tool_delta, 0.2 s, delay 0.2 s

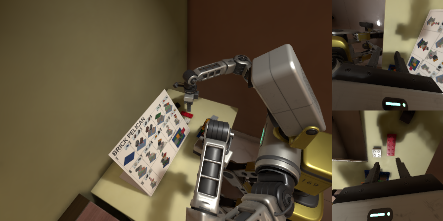R 78 749 711, 1 100 0, 26 0 97, 45. L 105 610 281, 0 100 0, -81 0 58, 39. Base. Camera 851, -6 73 68, 100 8 0

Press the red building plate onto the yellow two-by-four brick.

R515516549500501529500 L500500500
